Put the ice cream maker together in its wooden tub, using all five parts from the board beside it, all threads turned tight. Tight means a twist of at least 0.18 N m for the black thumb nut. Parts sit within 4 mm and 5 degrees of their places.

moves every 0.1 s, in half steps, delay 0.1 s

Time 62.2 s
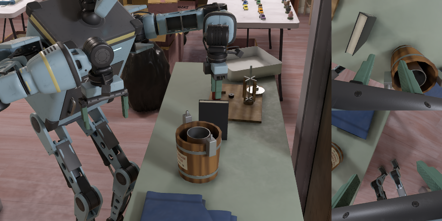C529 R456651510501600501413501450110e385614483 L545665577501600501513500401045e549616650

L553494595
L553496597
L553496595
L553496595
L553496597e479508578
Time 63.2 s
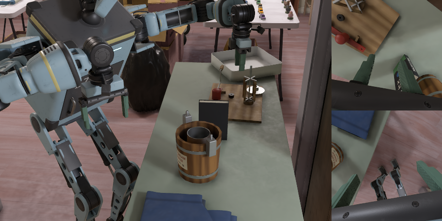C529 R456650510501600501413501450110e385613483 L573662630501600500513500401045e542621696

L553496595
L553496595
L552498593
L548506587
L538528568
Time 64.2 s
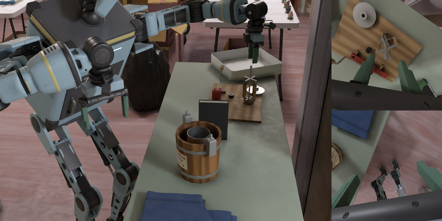C529 R456650510501600501413501450110e385614483 L592671664500600501513501401045e532626711

hold
hold
L496512498498500500500
L492526495
L494542497
L498552500
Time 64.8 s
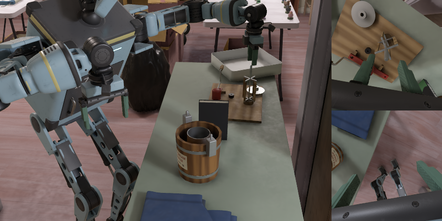C529 R456650510501600501413501450110e385613483 L591674664501600500513500401045e532627711

L500548500
L500534500
L500518500
hold
hold
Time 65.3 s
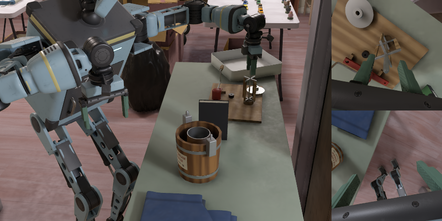C529 R456650510501600501413501450110e385613483 L591684664501600500513500401045e531628712

hold
L500500500500500500460
L500500500500500500460
L500500500500500500462
hold
hold
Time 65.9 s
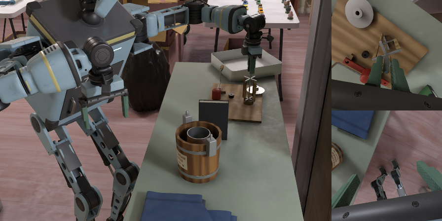C529 R456650510501600501413501450110e385613483 L591684664501600500513500401010e531628712

hold
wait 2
L500486500
L498468498
L497440494
L493418487
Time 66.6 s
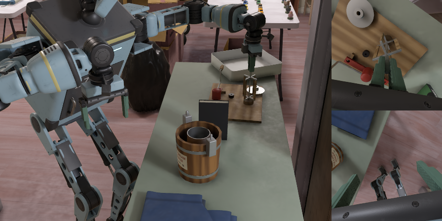C529 R456650510501600501413501450110e385613483 L591681664501600500513500401009e531628712

L481414466
L469420443
Re500500502 L460436428500502500500e521480472
L455448420e519480468
L453454417e524478460
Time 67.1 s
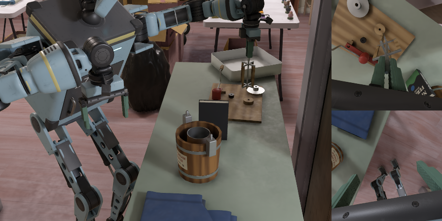C529 R456650510501600501413501450110e385613483 L585660652501600500513500401009e535624707

L452456415e526476454
L454454415
L454456415
L452456413
L452460413
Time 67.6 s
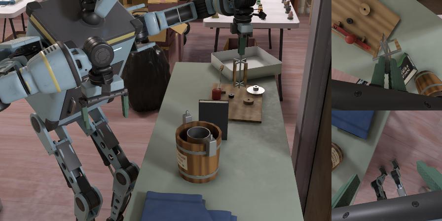C529 R456650510501600501413501450110e385614483 L572648629501600500513499401009e542618695

L452466411
L450470409e517466427
L450476409
L448482409e507462426
L448488407500500500500e501458426
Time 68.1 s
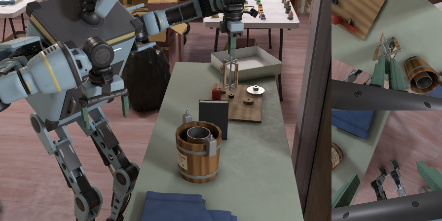C529 R456650510501600501413501450110e385614483 L559639605501600499513499401009e547610676

L450488407
L448490407
L448492407
L448492407
L448490407e480478410
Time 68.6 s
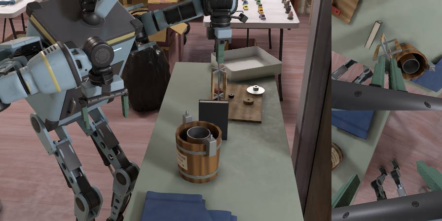C529 R456650510501600501413501450110e385614483 L546636579501600500513500401008e546602653

L448492407e474480411
L448494407e468484409
L448508409e466494410
L452520413e465500418
L464544432
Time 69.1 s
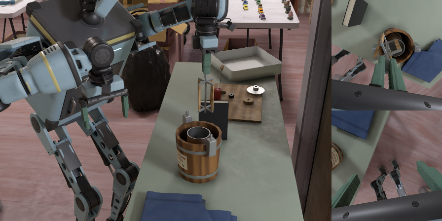C529 R456650510501600501413501450110e385614483 L532635554501600500513500401008e539598628

L476560456
L490554479
L498536496
L500520502
hold
